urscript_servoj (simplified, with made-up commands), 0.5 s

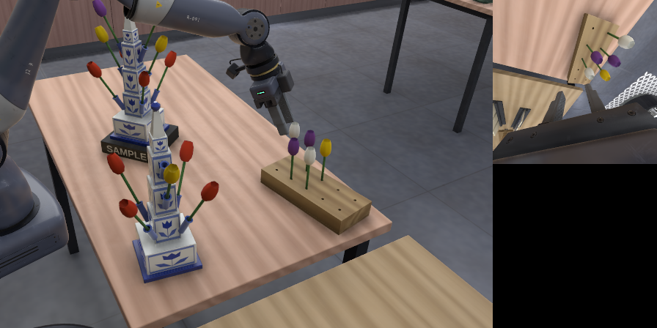R joints 25 41 67 -14 52 44, 594 -293 245, 25 -32 -91, 88 48 7, 41. Torso joints 527. Base. Camera -129 -887 759, 59 58 -56, 72 -70 3
servoj([0.4336, 0.7091, 1.1649, -0.2413, 0.9050, 0.7689])
rq_move(161)
set_torso([0.527])
set_base([0.000, 0.000, 0.0000])

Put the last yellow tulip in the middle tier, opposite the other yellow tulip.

servoj([0.3277, 1.0116, 0.7976, -0.4044, 0.9660, 0.8938])
